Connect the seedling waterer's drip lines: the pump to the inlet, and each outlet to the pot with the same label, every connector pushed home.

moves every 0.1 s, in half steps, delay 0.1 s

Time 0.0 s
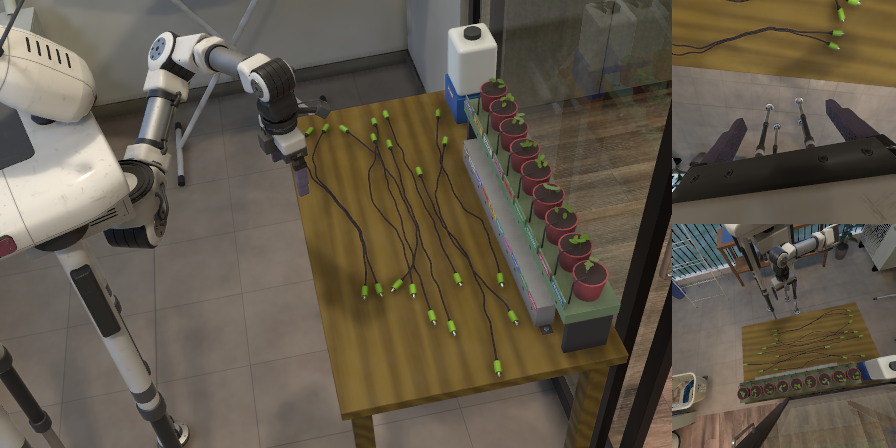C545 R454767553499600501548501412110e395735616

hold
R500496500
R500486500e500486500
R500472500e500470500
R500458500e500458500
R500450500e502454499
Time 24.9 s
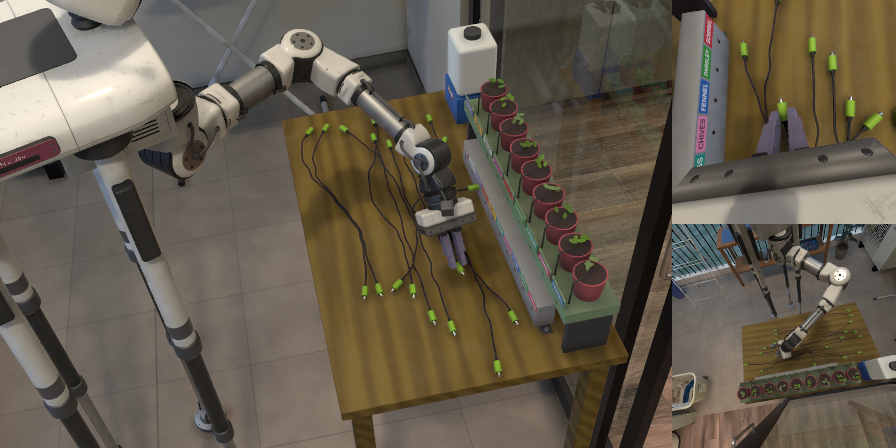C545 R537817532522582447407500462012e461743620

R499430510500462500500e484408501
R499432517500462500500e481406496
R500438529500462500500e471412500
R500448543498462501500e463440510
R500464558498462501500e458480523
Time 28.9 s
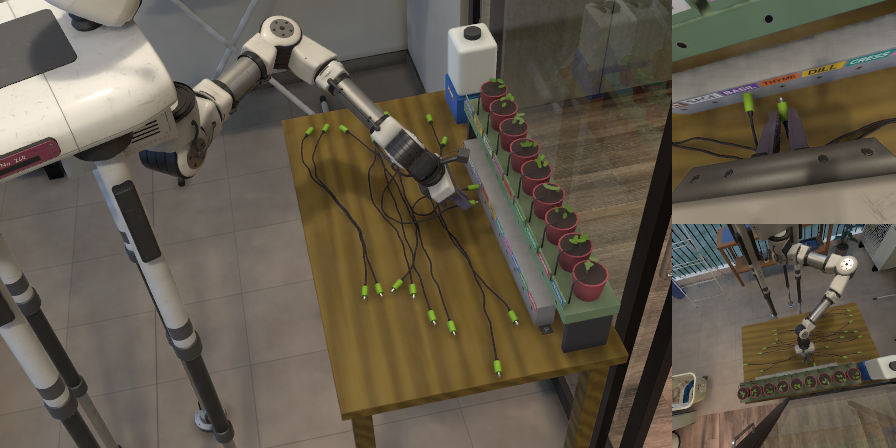C545 R546821581557582510517500401012e449739628

R509500496e512494492
R520498494
R521498496
R516500499
R513500501
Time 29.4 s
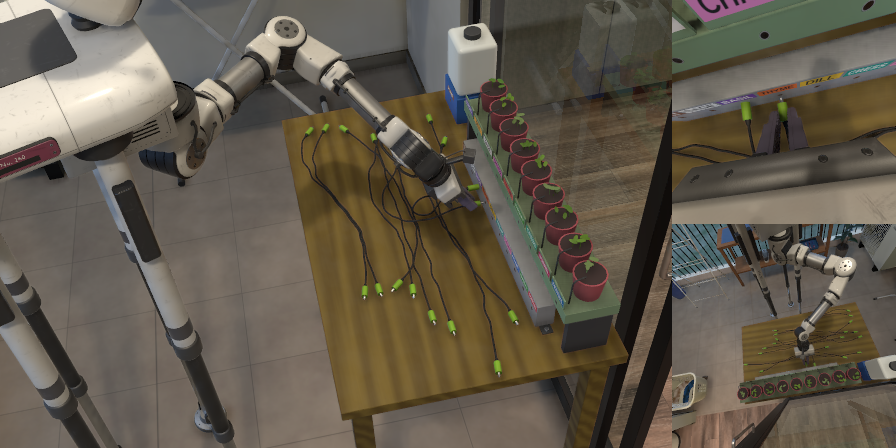C545 R550821580557582510517500401012e452738626

R512500504
R514500503
R517500503
R518500505501500497500
R519500504502500496500
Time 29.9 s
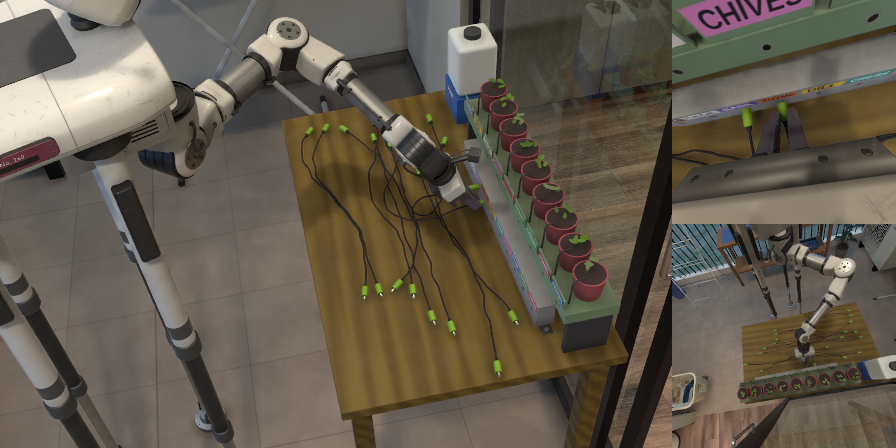C545 R552821580556582510517500401012e453739625

R515500505
hold
R509500503
R506500501501500497500
R501500502
R497500499
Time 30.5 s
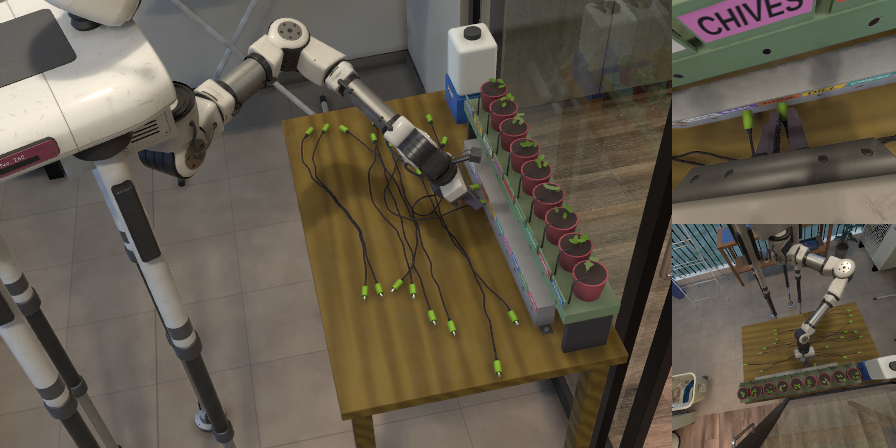C545 R553821580556582510517501401012e454739625

hold
hold
R497500499498500501517
hold
hold
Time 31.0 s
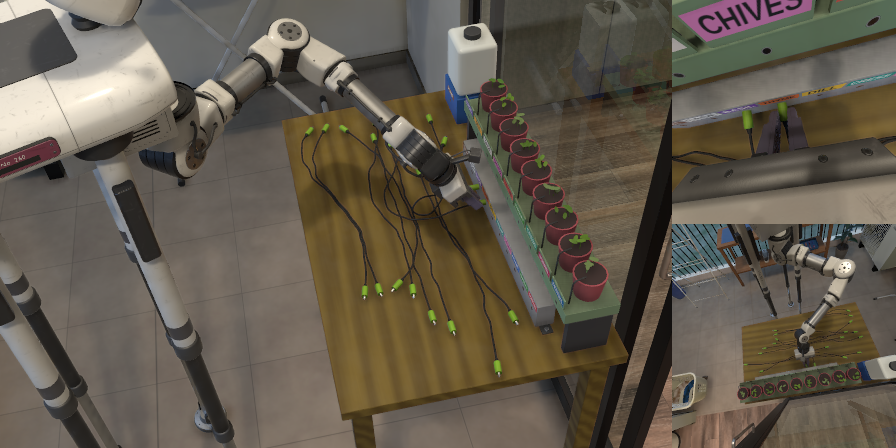C545 R553821580557582510517500401012e454739625

hold
hold
hold
R500500500
R492488498e497484502
R483474492500504500500
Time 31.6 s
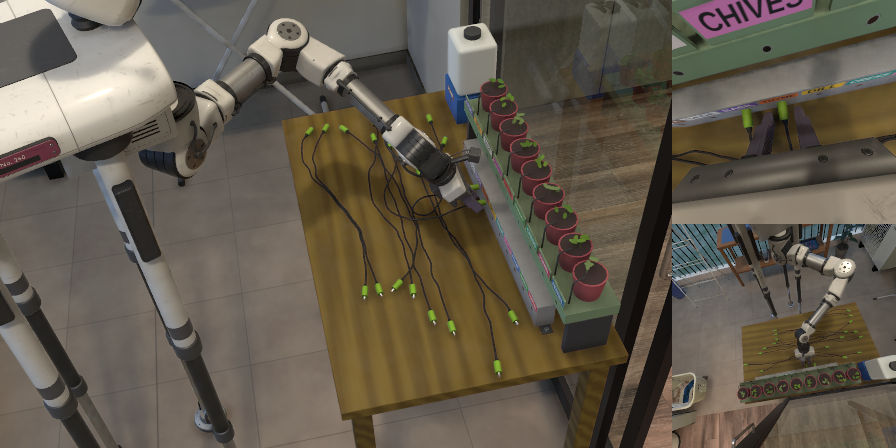C545 R552821580557582510517500401029e453739625

R471456478500514500500
R467446462500526500500
R477446439500534500500e490452499
R489458418500538500500e512460485
R506474407500538500500e530476476
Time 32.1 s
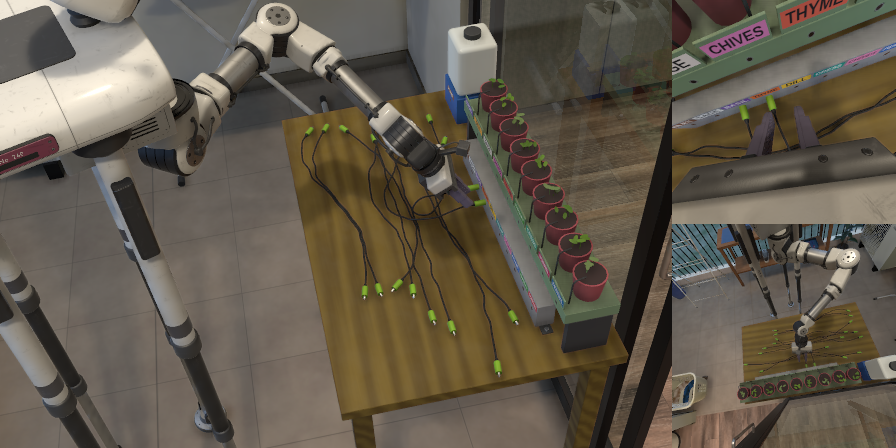C545 R546810572557582501501500400029e449730627

R517486405500538500500e541492471
R523498404500538500500e550500463
R524502403500538500500e552504459
R526504404500538500500e551506457
R527504406498538501500e550508455
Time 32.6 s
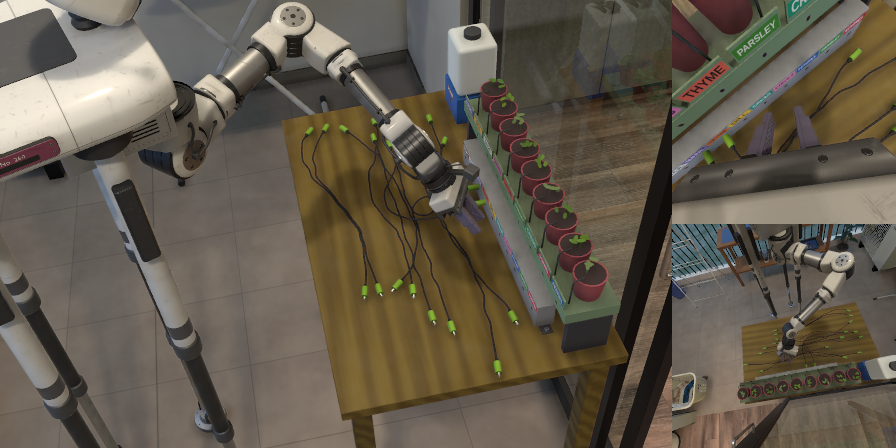C545 R550807547554582481466501406029e460727619

R527508406498538501500
R527512406500538500500
R525522407500538500500
R524532412500538500500e546546446
R520542425500534500500e540548448
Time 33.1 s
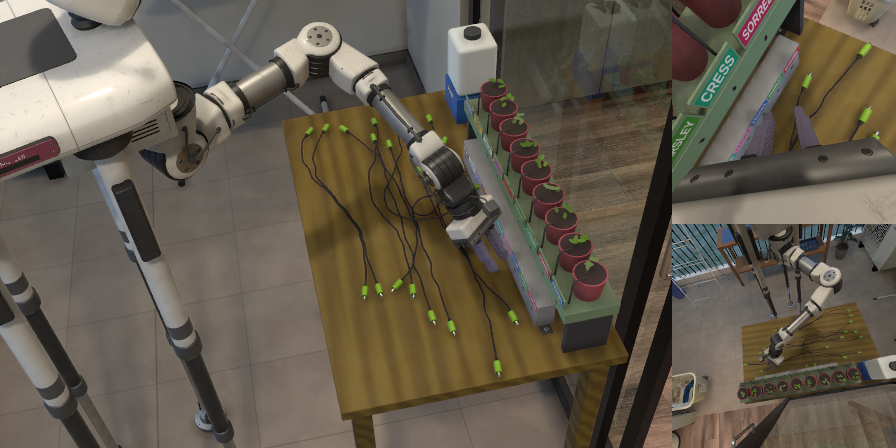C545 R557809522544582464436500423029e474733606

R515544440500530500500
R510538460500522500500
R506526477499514498500
R502512489
R502504496500502500500
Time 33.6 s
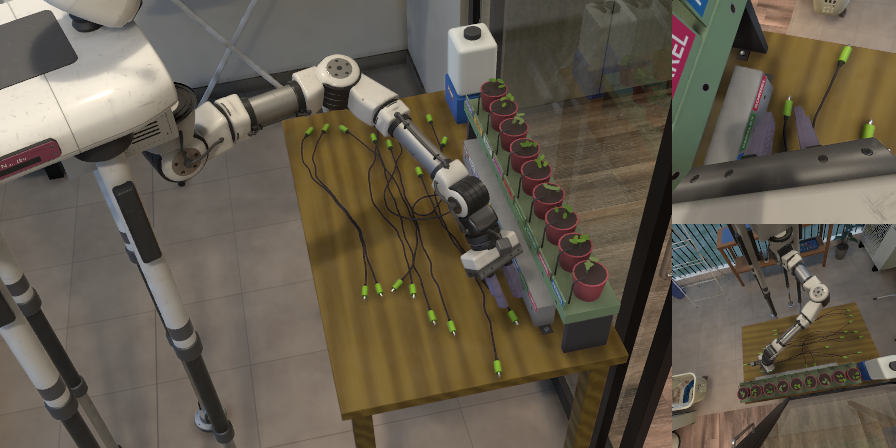C545 R561819507534582454420500440029e481745595

hold
hold
R502504499
R502510496
R503520491
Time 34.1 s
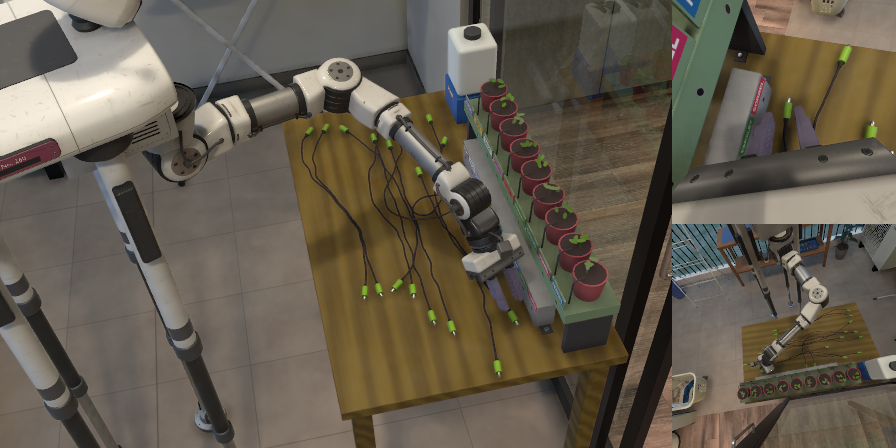C545 R562820507534582454419500441029e481746595

R505526489
R503524493
R501518497e501502494
R500514500
R500512500
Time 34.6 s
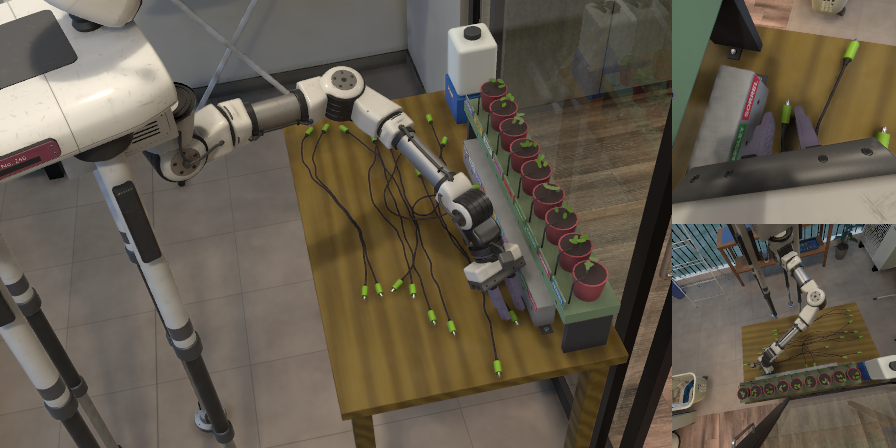C545 R562825505534582454419500441029e482749592

hold
hold
hold
R500502500500500500472
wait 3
R499502498500500500500
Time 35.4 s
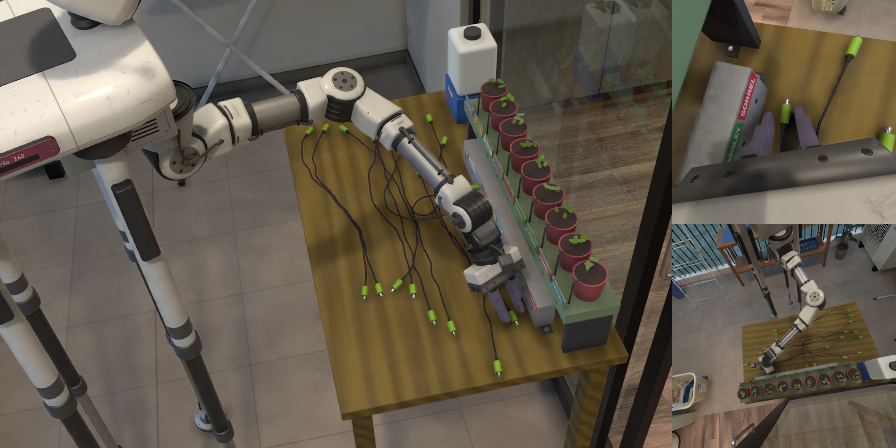C545 R562827505534582454419500441023e482750592

hold
hold
hold
hold
hold
R499484498500496500500
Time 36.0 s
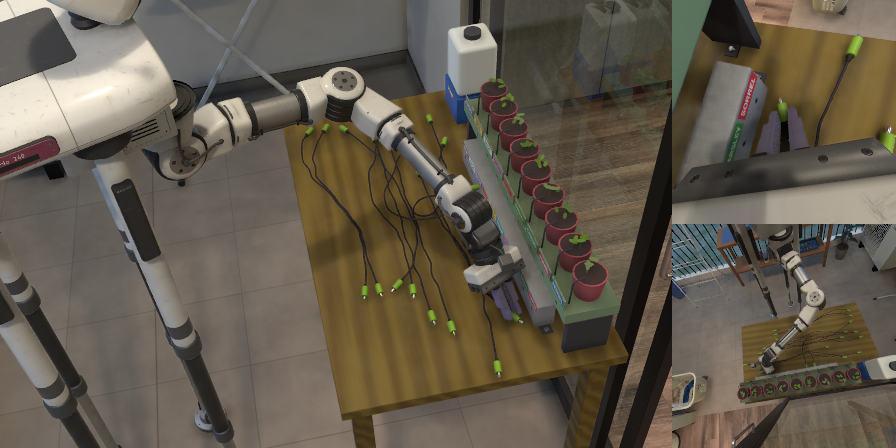C545 R562827505534582454419500441012e482750592

R499462498500492500500
R503430501500482500500e502440506
R502406503500472500500e497420507
R496394512500466500500e489408512
R488396529500464500500e480408518
